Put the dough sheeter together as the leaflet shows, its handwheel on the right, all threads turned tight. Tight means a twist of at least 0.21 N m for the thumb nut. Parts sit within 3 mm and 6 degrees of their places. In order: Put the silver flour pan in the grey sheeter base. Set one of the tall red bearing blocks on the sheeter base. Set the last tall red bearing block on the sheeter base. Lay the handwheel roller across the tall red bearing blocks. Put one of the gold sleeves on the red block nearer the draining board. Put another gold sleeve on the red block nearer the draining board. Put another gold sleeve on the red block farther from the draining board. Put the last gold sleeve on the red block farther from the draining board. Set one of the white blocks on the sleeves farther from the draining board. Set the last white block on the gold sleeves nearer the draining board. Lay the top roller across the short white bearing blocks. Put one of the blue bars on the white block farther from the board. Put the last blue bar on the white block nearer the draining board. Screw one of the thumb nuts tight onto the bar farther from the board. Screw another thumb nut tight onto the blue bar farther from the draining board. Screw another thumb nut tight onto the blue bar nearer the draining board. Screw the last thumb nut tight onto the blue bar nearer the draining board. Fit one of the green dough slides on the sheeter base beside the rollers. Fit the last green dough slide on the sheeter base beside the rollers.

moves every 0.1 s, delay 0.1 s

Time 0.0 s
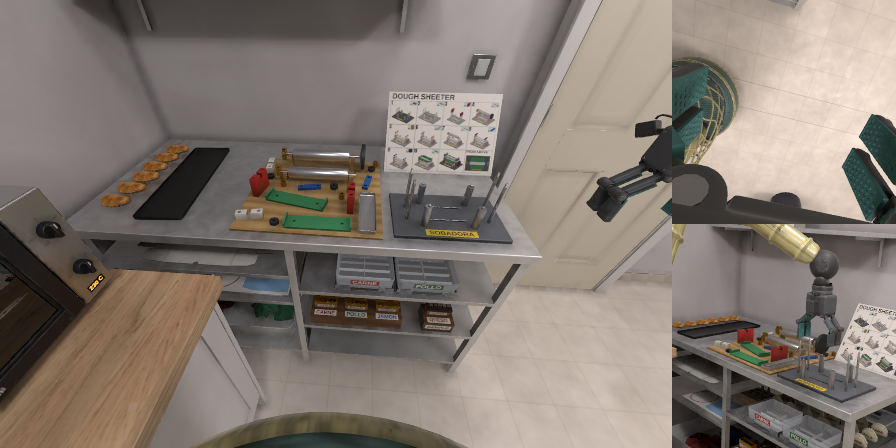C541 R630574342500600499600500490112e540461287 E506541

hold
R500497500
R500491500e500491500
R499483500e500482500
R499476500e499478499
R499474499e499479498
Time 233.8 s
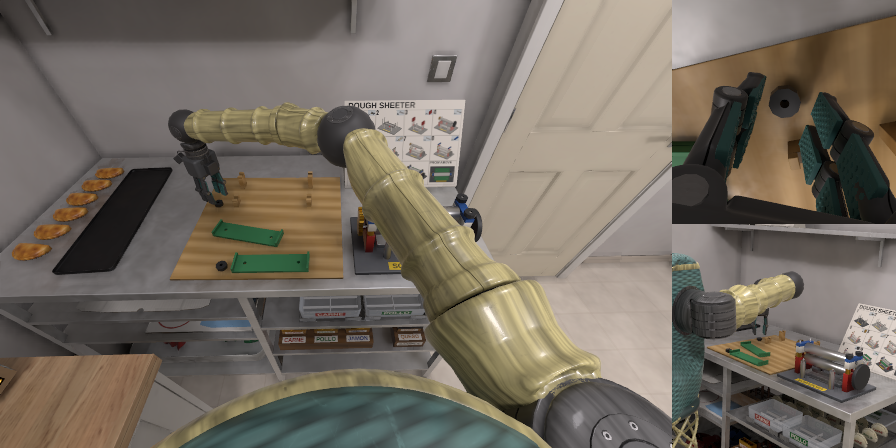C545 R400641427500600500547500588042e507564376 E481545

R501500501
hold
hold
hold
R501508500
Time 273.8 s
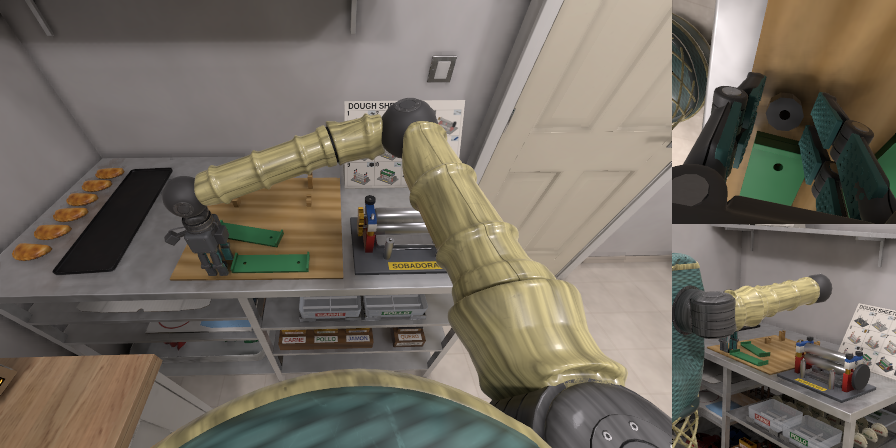C545 R423649362500600501497499600041e538564383 E481545

hold
hold
R500499499
R500493499
R502485500500499500500
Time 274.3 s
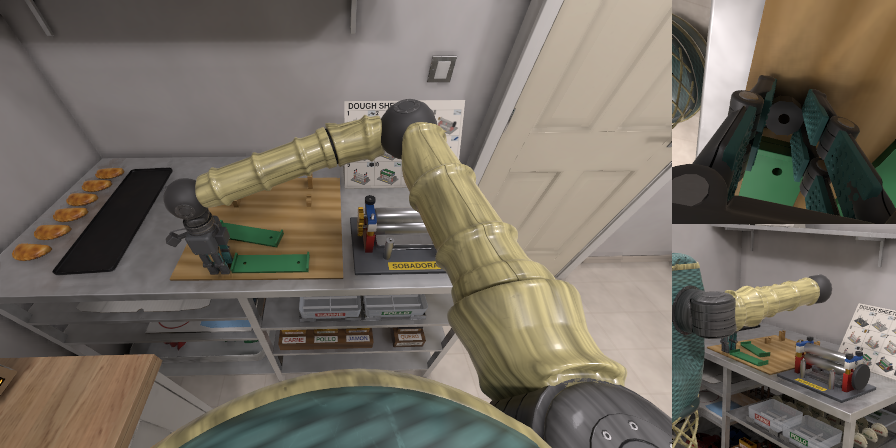C545 R423649362500600501497499600025e538563383 E481545

R510478502500495500500e513489500
R521475503500490500500e522489500
R534473505499484500500e535487500
R544471507499478499500e546485499
R551472507499475499500e553486497
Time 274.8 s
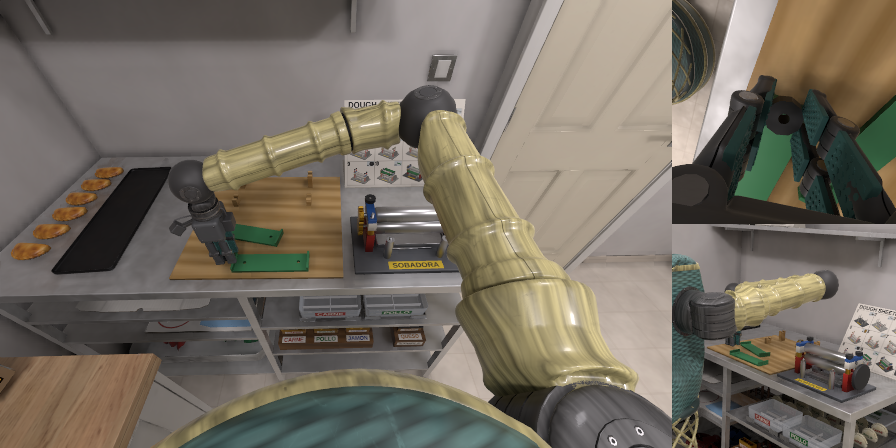C545 R434636364500600501477499597025e554556383 E481545

R554474507500474500500e558489494
R555474508500473500500e559491491
R556476508499472499500e559495489
R557477508499472499500e559497486
R557479509500472499500e559496482
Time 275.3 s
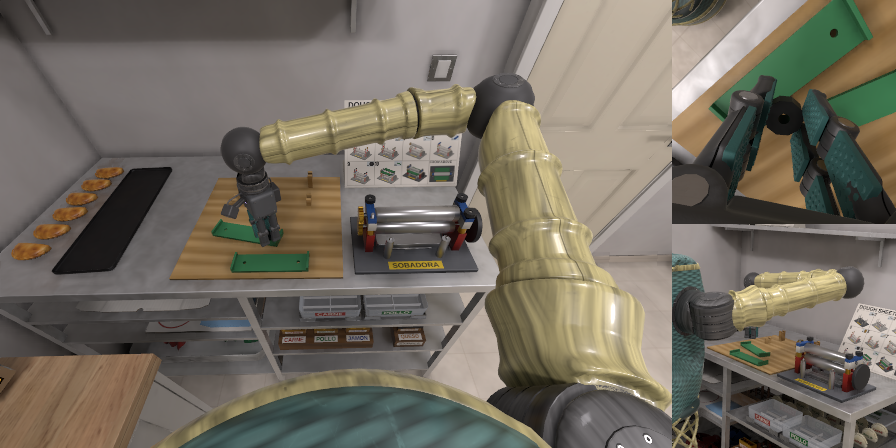C545 R464622368499600501433499574025e587552378 E481545

R558480509500472499500e558499479
R558480508500471499500e557503477
R558481508500471499500e557504474
R558483509500471499500e555505471
R559486509500471499500e553507468
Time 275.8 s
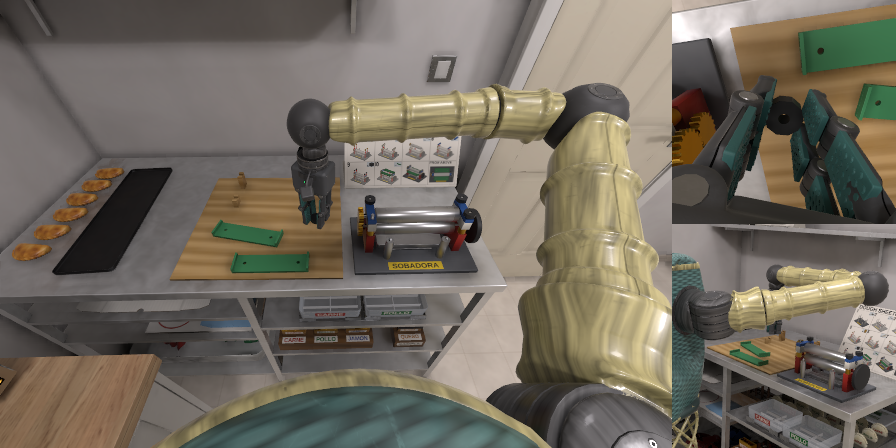C545 R496611373499600501404499528025e619553364 E481545

R557488508500472499500e550510467
R550493507500475499500
R540499506499480499500
R526504504499487499500
R514507502500493499500
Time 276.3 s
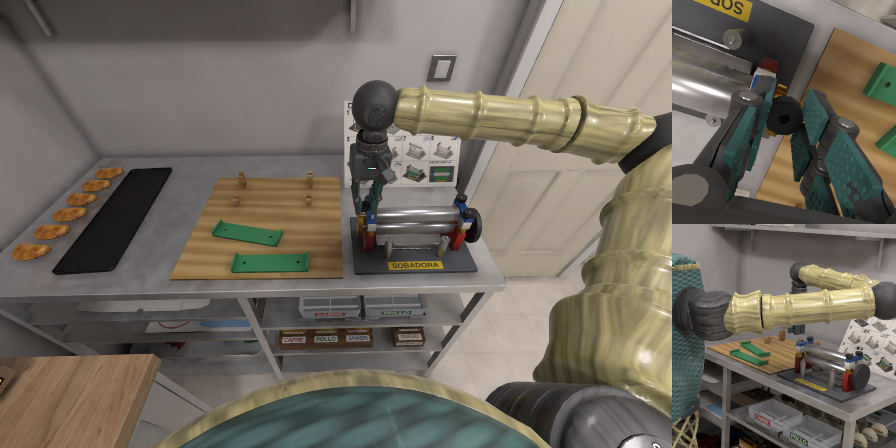C545 R522607377499600501401500484025e640558349 E481545

R505505500
R501502500500499500500
hold
hold
hold
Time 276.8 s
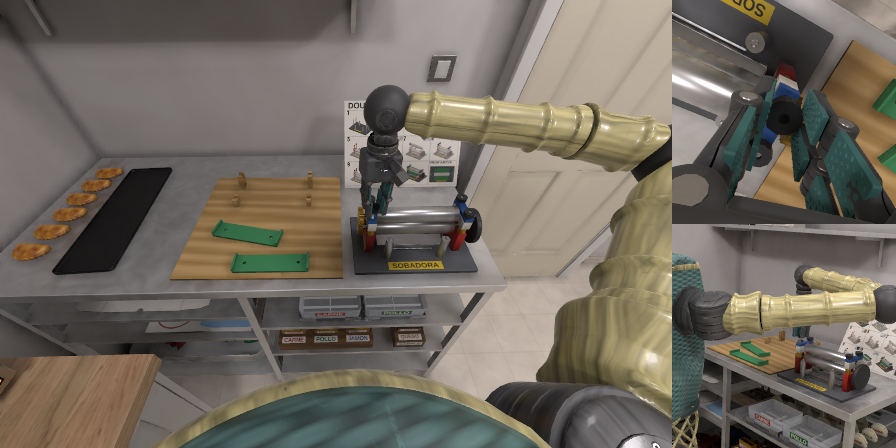C545 R525609377500600501402500479025e641558348 E481545

hold
hold
R498499499
R498499499500500500490
R499500500
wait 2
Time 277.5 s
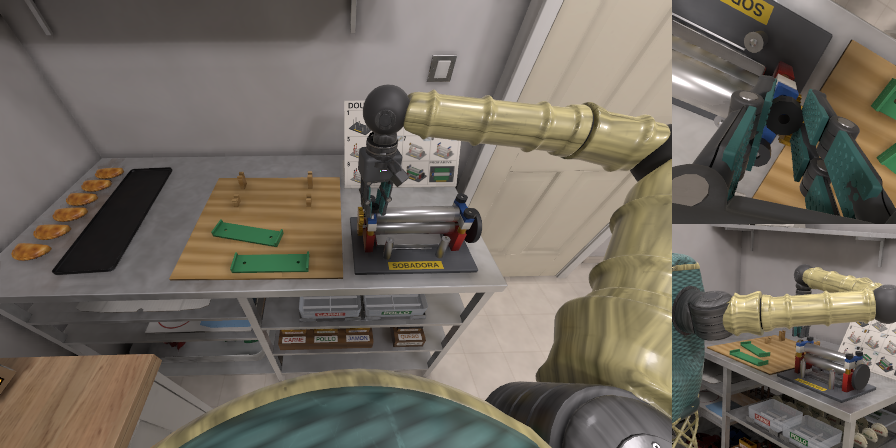C545 R524609377500600501402500479025e641558348 E481545

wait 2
R499501499
R500503500501500500500
R500504500
R500505500
R500504500
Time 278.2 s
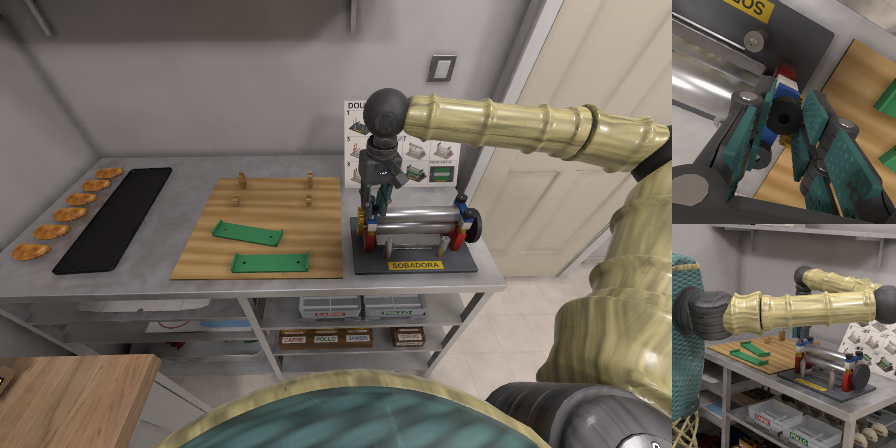C545 R524611377500600502402500479025e641559348 E481545

R500504500
R499504499
R499505499
R500505500
R500503500
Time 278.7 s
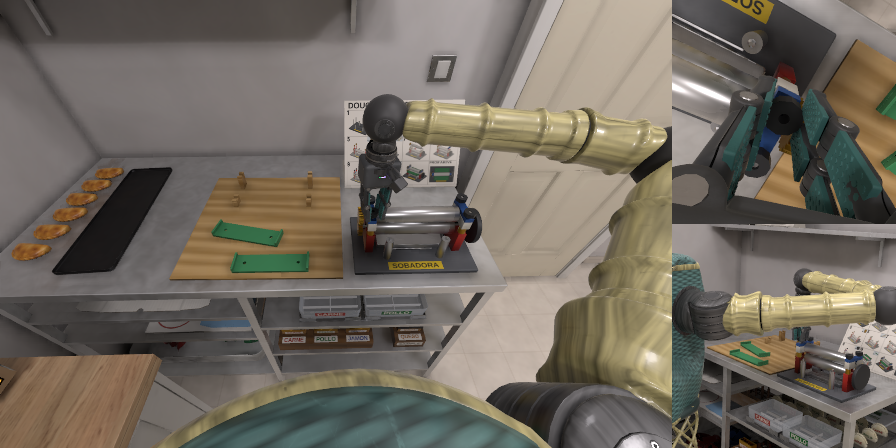C545 R525614377500600501402500479025e642560348 E481545

R499502499
R499502500
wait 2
R500501500500521500504e500502500
R500501500500543500500
R500500499500550500500e500500500
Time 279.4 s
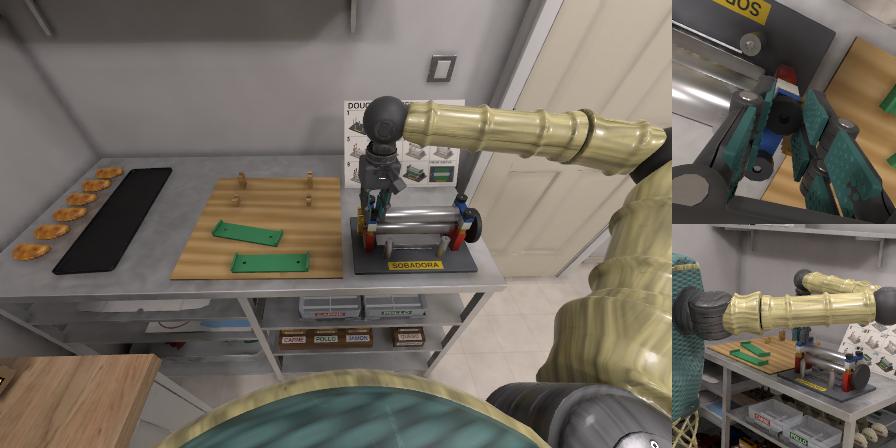C545 R525614377500600501400500501025e642559348 E481545

R500500499500551500500
R500500499500551500500
R500500499500551500500e500500500
R500500499500551500500
R500500499500551501500
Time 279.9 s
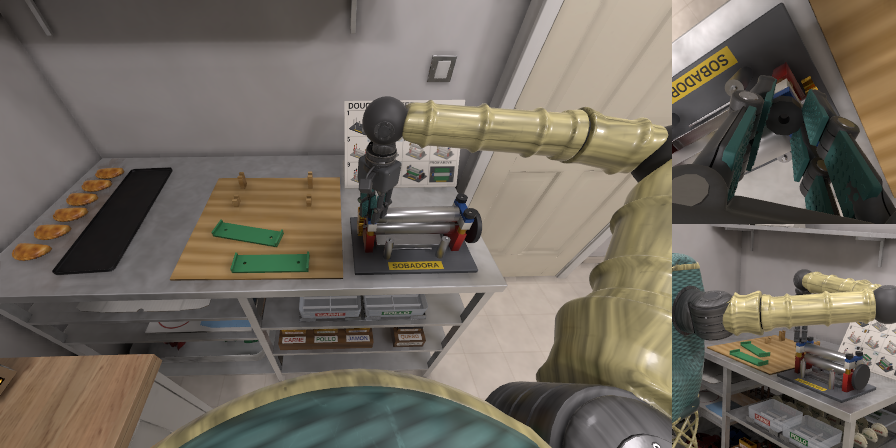C545 R525614377500600501444499583025e641559348 E481545

R500500499500550501500e502498498
R500500499500550500500
R499500498500551500500e500499500
R499500498500551500500
R499500498500550500500e500499500
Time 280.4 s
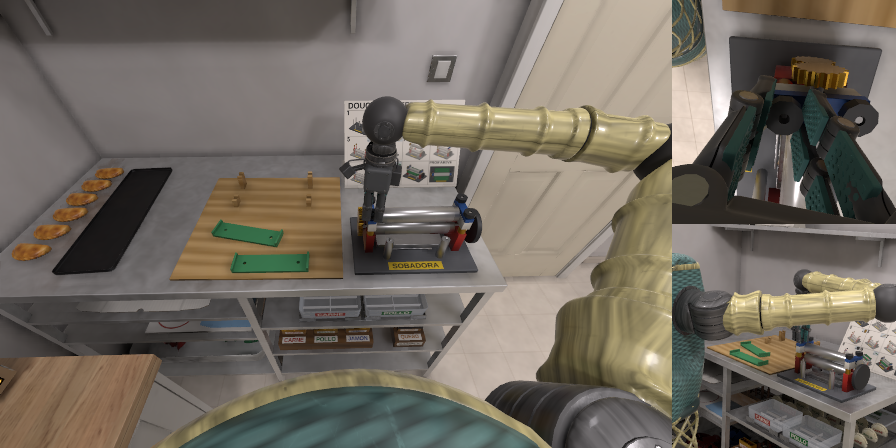C545 R524614377500600501536499593025e641557348 E481545

R499500498500550501500
R499500498500551501500
R499500498500551500500e501500500
R499500498500550500500
R499500499500550501500
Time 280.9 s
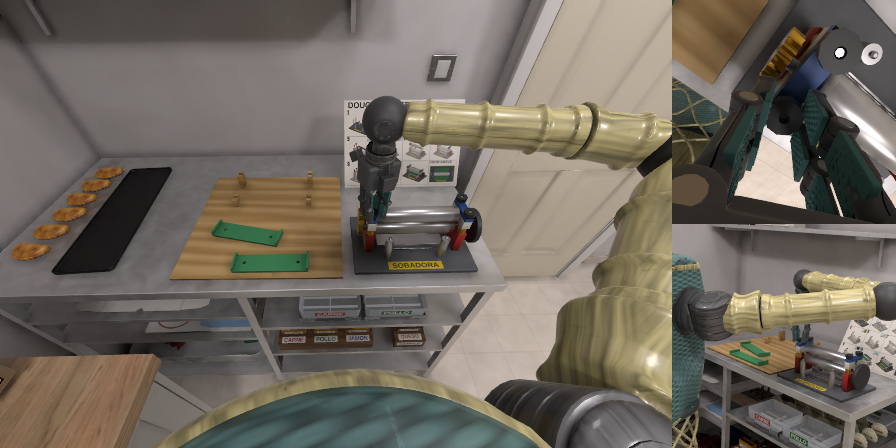C545 R524614377500600502597499523025e641556347 E481545

R499500499500551501500e500497499
R499500499500551501500
R498500499500550501500e500500500
R498500499500550501500
R498500499500550501500
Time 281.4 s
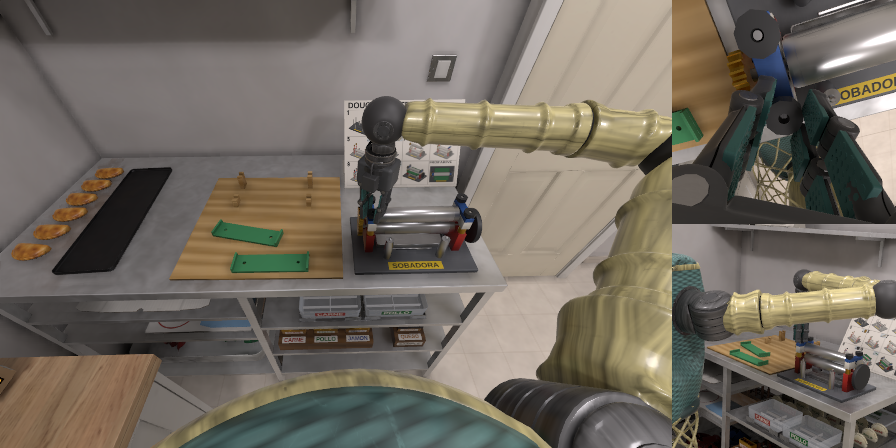C545 R524614377501600501575500433025e641554347 E481545

R499500499501551501500e500499499
R499501499501548501512
R499500499501516501500
R499500499500476501500e501502499
R499500500500455500500
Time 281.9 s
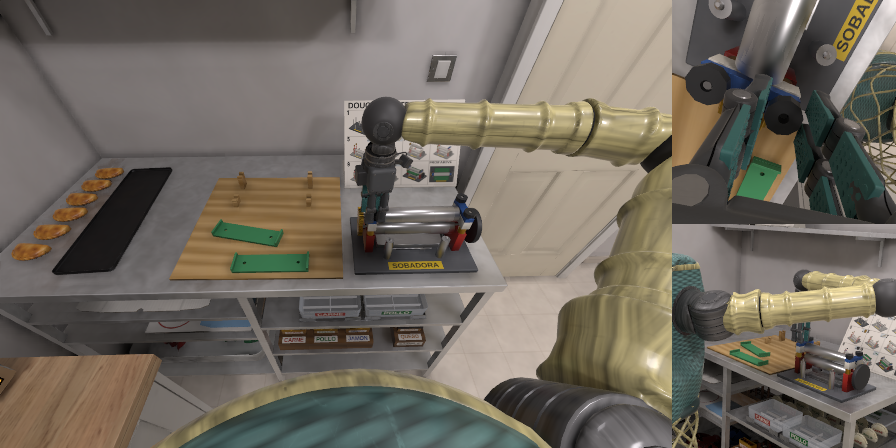C545 R524614377500600501525501403037e641554347 E481545

R499500500501451500500e500506501
R499499500501450500500
R500500499500450499500
R500500499500451499500e499503501
R499500499500451500500
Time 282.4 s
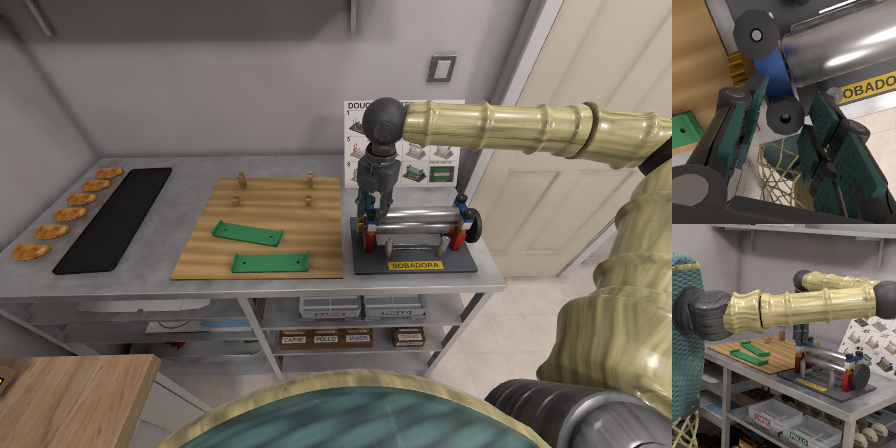C545 R524614377500600502593500463038e641556348 E481545

R500500500500450500500
R500499500500450499500e500503501
R500499499500451499500
R500500499500451499500
R500500500500450500500e500503500
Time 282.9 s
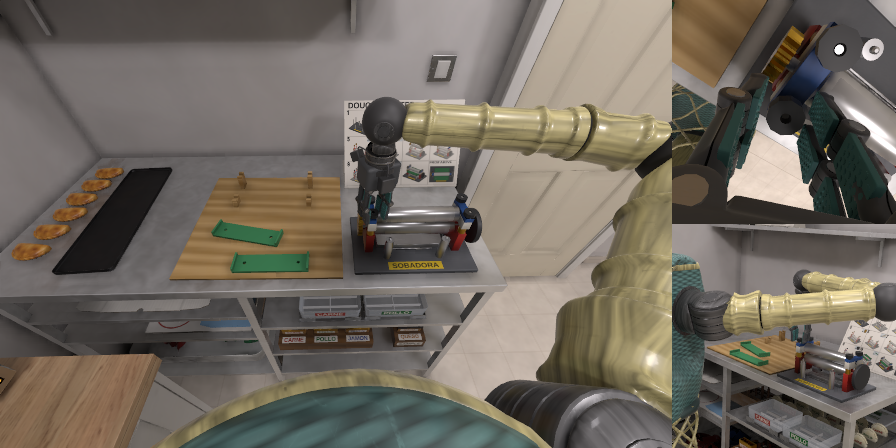C545 R525614377500600501585499553037e641556347 E481545

R499500500500450500500
R500500500500451500500e501504500
R500499500500451499500
R500500499500451499500e500503501
R499500500500450500500
